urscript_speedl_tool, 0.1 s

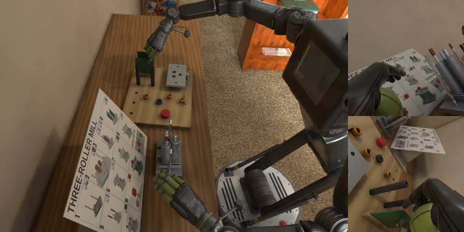R -75 711 986, -49 87 -9, -12 -17 -98, 11, tips 15 28 124, 15 65 126, 6 44 74, -10 40 66, -22 39 59. L 29 732 359, -54 60 59, 48 80 -36, 96, tips 15 12 123, 21 -106 124, 4 -106 125, -13 -107 122, -28 -104 102. Base. Camera 839, 4 74 67, 100 -5 0

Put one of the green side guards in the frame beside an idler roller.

speedl(in_tool([0.004, -0.004, 0.003, 0.00, 0.00, 0.00]), a=5) # right
rq_move(225) # right
set_thumb([0.000, 0.000, 0.000]) # right
set_index([0.000, 0.000, 0.000]) # right
set_middle([0.000, 0.000, 0.000]) # right
set_ring([0.000, 0.000, 0.000]) # right
set_little([0.000, 0.000, 0.000]) # right
speedl(in_tool([0.000, 0.000, 0.000, 0.00, 0.00, 0.00]), a=5) # left
rq_move(0) # left
set_thumb([0.000, 0.000, 0.000]) # left
set_index([0.000, 0.000, 0.000]) # left
set_middle([0.000, 0.000, 0.000]) # left
set_ring([0.000, 0.000, 0.000]) # left
set_little([0.000, 0.000, 0.000]) # left
set_base([0.000, 0.000, 0.00])
